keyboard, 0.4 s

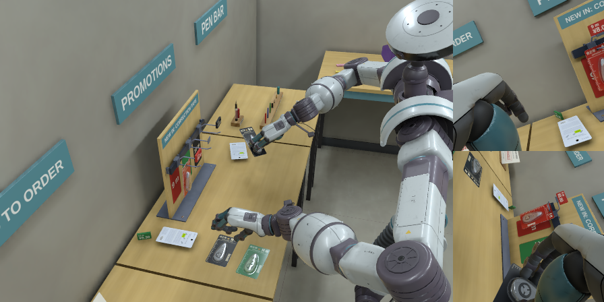R 104 1009 1520, -52 78 34, -74 -22 -64, 31, tips 21 31 153, 34 82 154, 9 83 155. L -37 1014 1012, -48 83 27, 84 52 -10, 43, tips 21 -14 153, 21 -101 155, 9 -54 93. Base. Camera 1183, -2 56 83, 100 4 0

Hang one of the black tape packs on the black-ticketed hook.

R> a54 r7 s12 i18 q20 j11 x15
